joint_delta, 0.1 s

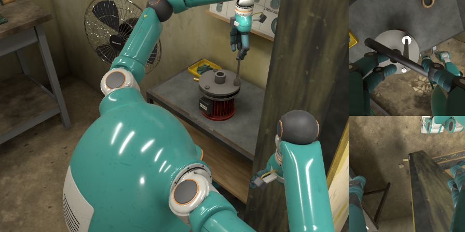R joints -46 97 115 134 -41 115 147, 182 -344 301, 0 0 -100, 0 100 0, 126, tips 0 -75 146, 12 74 147, -12 74 147. L joints 128 64 -79 81 -67 106 -63, 514 202 311, -1 1 -100, -36 -93 0, 42, tips 0 32 145, 12 -33 147, -12 -23 145. Torso joints 439. Base. Camera -272 -660 1024, 38 64 -66, 85 -53 -3

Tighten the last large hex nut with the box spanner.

R499501499500499499500500 L500502501501497497499486t500494499i500507499m500498500 B500500500
